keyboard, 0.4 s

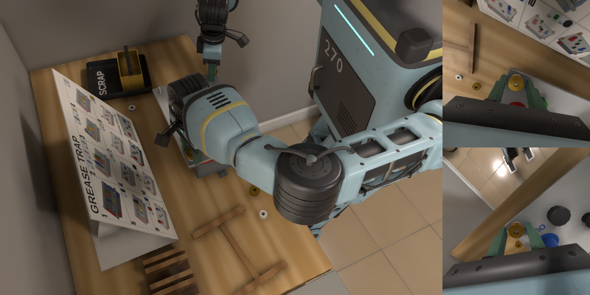R 6 723 799, 0 100 0, -7 0 -100, 40. L -41 723 502, 0 100 0, -58 0 81, 40. Base. Camera 1705, 4 81 58, 100 -5 0

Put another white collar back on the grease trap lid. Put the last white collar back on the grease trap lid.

R> r13 L> r13
